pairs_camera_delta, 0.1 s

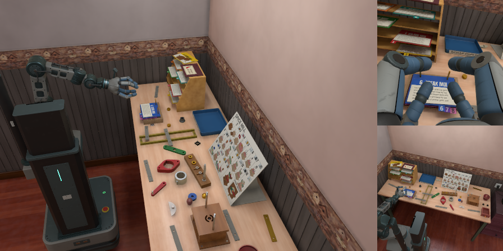R -334 -225 1879, 93 13 34, -2 95 -31, 44, tips 0 -31 157, 31 0 158, 0 32 158, -31 0 157. Base. Camera 1184, 1 -79 -61

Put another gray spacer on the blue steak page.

position x=+34 y=+11 z=+12 rotation rx=-8.5 ry=-3.7 rz=+2.2 grip=-1 index index_x=+0 index_y=+0 index_z=+0 middle middle_x=+0 middle_y=+0 middle_z=+0 ring ring_x=+0 ring_y=+0 ring_z=+0 | base forward=+0 left=+0 turn_left=+0.0
